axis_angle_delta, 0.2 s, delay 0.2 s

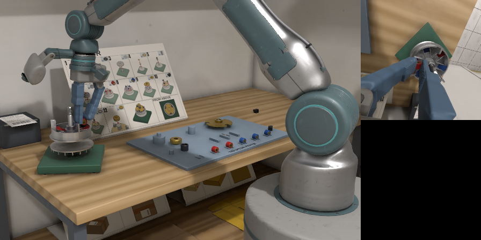R 624 214 123, 1 11 -99, 10 99 11, 11. Base. Camera -404 795 460, 71 -65 -28, -68 -74 1

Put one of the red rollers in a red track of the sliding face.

position: 0.0 -0.2 0.0; rotation: 0.57 -0.81 0.12 0.2; gripper: 0.9
